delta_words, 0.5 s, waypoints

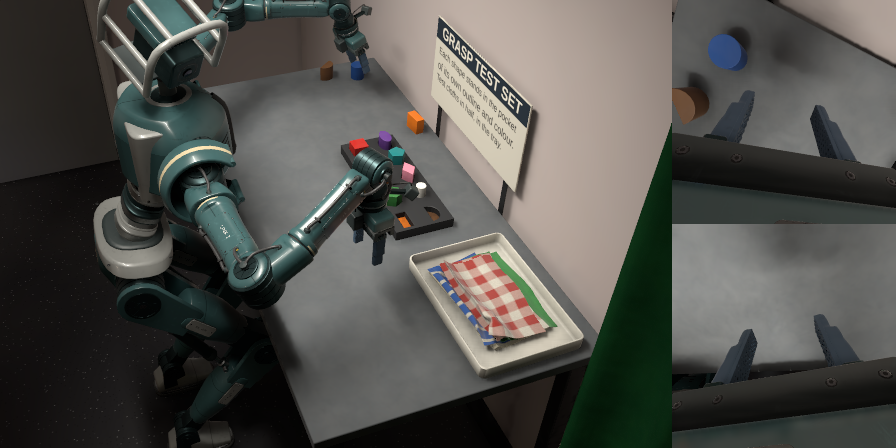R 68 1083 1167, -2 100 2, 49 2 -87, 65. L 71 1143 2031, 28 94 18, 52 1 -86, 64. Base. Camera 1247, 0 66 75, 100 0 0

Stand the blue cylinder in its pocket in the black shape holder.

R right 0 L left 13 down 2 away 89 tipaway 1 ccw 7 tipright 1 open 2 B500500500
